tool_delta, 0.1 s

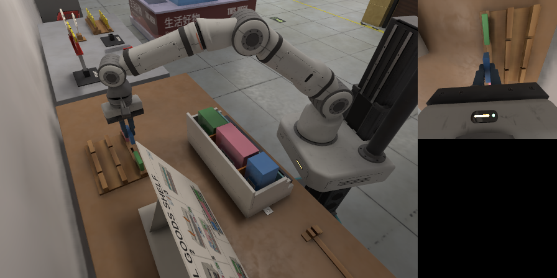R -251 558 613, 0 100 0, -86 0 -50, 12. Base. Camera 665, 1 69 72, 100 -2 0

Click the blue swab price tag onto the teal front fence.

R523476464500500500488 B500500500
